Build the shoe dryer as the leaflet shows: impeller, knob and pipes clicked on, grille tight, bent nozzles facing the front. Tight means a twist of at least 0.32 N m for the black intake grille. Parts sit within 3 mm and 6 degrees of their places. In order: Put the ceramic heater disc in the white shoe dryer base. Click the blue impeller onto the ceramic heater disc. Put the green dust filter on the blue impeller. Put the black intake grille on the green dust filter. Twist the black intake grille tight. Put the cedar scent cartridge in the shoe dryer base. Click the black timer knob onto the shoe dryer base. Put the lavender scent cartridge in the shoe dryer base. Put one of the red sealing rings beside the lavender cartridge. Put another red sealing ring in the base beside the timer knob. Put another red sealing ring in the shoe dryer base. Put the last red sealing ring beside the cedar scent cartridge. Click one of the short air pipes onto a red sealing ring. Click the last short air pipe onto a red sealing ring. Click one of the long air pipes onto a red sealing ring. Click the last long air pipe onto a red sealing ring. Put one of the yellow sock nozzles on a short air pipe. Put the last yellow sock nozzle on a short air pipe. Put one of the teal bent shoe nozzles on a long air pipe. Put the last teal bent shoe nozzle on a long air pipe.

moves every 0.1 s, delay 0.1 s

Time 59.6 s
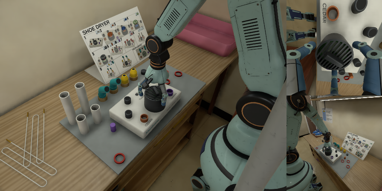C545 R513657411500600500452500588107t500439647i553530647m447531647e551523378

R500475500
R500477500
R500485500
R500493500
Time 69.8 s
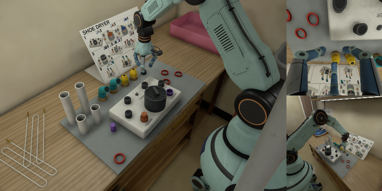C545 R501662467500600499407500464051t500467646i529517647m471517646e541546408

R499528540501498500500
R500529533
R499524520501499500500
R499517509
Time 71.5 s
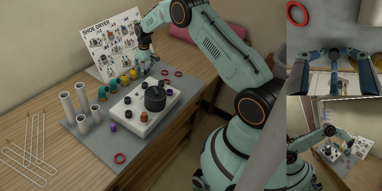C545 R500684485501600500408500461039t500473646i524514647m476514646e537571423

Rt500504500i496497500m504498500
Rt500504500i496497500
Rt500504500i496498500m504498500
R500499500t500501500i499500500m501499500
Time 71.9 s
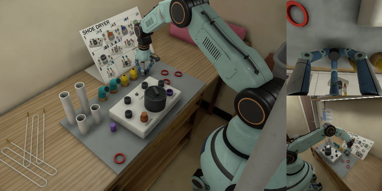C545 R500684485500600500408500461030t500477647i520511647m480512647e537571423

R500493500t500504498i494497497m506496497
R500485499t500508496i489493494m511493494
R499473491t500511495i486492493m514492493
R498465481t500510496m513493494
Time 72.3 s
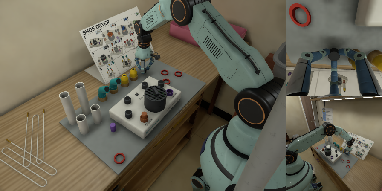C545 R500679484500600500408500462027t500478646i518510646m481511646e537569423

R496467469
R494474459499500500500
R492479453i488493494
R492483450
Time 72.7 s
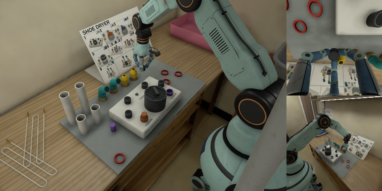C545 R498666469500600500408500462027t500478646i518510646m481511646e538553413

R493486450
R493488449
R492491449
R492494450
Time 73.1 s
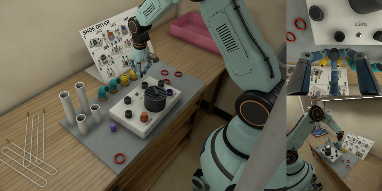C545 R495660447500600500408500462027t500478646i518510646m481511646e539541400

R493500454
R495506461
R497510475
R498510489
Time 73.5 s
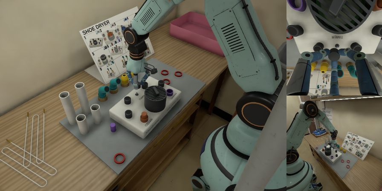C545 R493660429500600500408500462027t500478646i518510646m481511646e538535390

R499508497
hold
R500502500
hold
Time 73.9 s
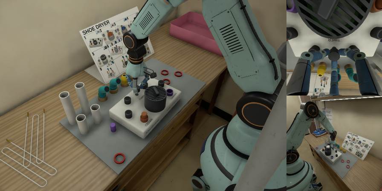C545 R492663427500600500408500462027t500478646i518510646m481511646e537535390

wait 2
R500501500
R500503500501500501500i488492494m512492494
R500507501
R500510501
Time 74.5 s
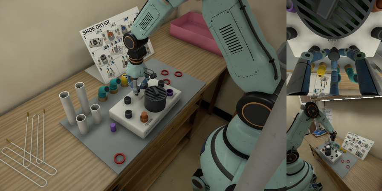C545 R492664427500600500408500462027t500478646i518510646m481511646e536536390

R500512500
R500512500
R500509500
R500505500
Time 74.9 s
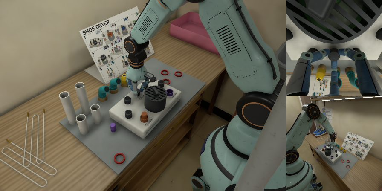C545 R492669427500600500408500462027t500478646i518510646m481511646e534538392

hold
R500503500
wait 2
R500500501
R500498501
R500498500
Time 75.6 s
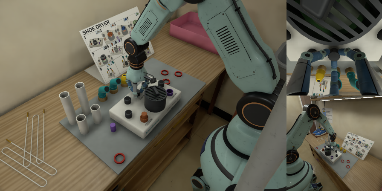C545 R492669427500600500408500462026t500479646i518510646m481511646e534539392

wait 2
R500500500t500505498i494496497m506496497
Rt500501500i499500500m501500500
Rt500498500i502501500m498501500
R500498500t500496500i503502500m496502500
R500491500t500494500i506503500m495503500
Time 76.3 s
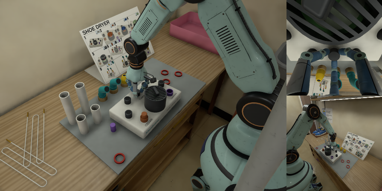C545 R492669427499600500408500462029t500477646i519511646m480512646e534538392

R499484499500501500500t500494500i506504500m495503500
R495480491500503500500t500496500i504503500
R489479480500505500500
R481483467500508500500
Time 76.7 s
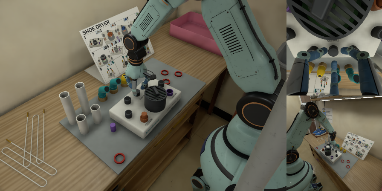C545 R491663426499600501407500464042t500471646i525514646m475515646e537535389

R475488458499511499500
R472493454499513499500
R472497452499513500500
R472504452499513500500
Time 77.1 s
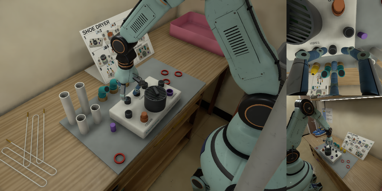C545 R481657409500600501402501479043t500470646i525515646m474515646e535532379

R474511456499512500500
R477523463499510500500
R483533472499507501500
R490530484499504501500
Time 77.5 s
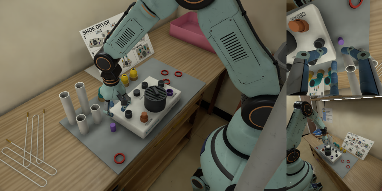C545 R470662390501600500400501496043t500470646i525515646m474515646e526536373

R496522494
R500513499
R501506500
R500503500
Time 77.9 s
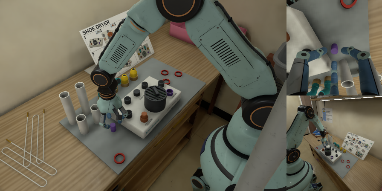C545 R467672385501600500400501500043t500470646i525515646m474515646e520541372

hold
R500500500
hold
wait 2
R500507500500501500500t500504500i496498500m503498500
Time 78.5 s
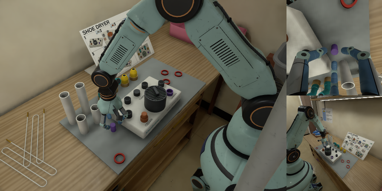C545 R467673385500600499400500500043t500470646i525515646m474515646e520542372

R500514500
R499513500t500504500i496498500
R500509500t500504500i496498500m503498500
Rt500504500i496498500m503498500
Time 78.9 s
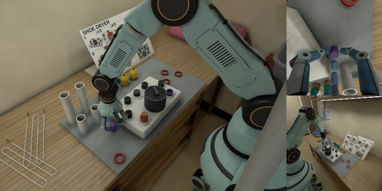C545 R467677385500600499400500501036t500474646i522513646m477513646e517544373

R500502500t500504500i496498500
Rt500504500i496497500m503498500
R500500499t500504500i496497500m503498500
Rt500504500i496497500m503498500
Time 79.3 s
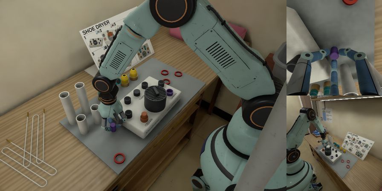C545 R467679385500600499400500501028t500479646i518511646m480512646e517545373

Rt500504500i496498500m503498500
R500499501t500499500i500499500m503498500
R500493501t500499500m504498500
R500484501t500504498i495496497m504498498
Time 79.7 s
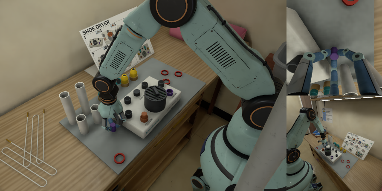C545 R467678385500600499400500501022t500482647i515509647m483510646e517545373

R502471503t500509497i489494495m507496496
R505460508500499500500i488495495m507496496
R510458517500497499500t500508497
R515461527500495499500t500508496i489493494m509495495
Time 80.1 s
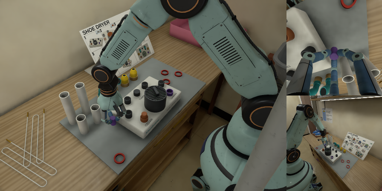C545 R468666387500600500400500500019t500482646i514509646m484509646e524538372

R521468534500495500500t500509496i488492494m511494495
R526474537500494500500t500510496i487491493m512493494
R530480537500493499500
R533483536501493499500t500510495
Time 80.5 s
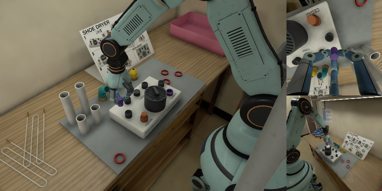C545 R477652401500600499400500492019t500483646i514509646m484509646e536530375

R537485534501493499500m512494494
R540487531500493499500
R543489528500493499500
R545491525501492500500
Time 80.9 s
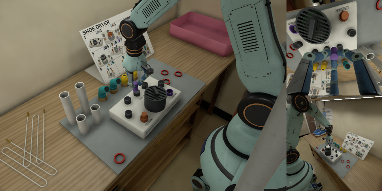C545 R493645416500600499402500481019t500483646i514509646m484509646e547525378

R548495521501492500500
R550499517500493499500
R549506513500493499500
R547515510501493499500
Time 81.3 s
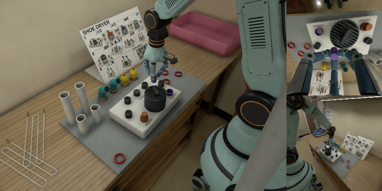C545 R514642425500600499405499470019t500483646i514509646m484509646e557521378

R537525506501495499500
R525532503500497499500
R512528501
R504519501
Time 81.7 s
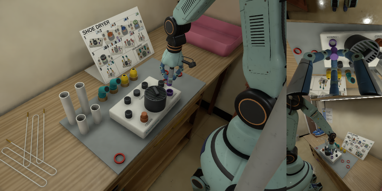C545 R530652428500600499407499462019t500483646i514509646m484509646e560522382

R501510500501500499500t500508496i490492494m510495495
R500505499t500507497i492493495m508496496
hold
hold
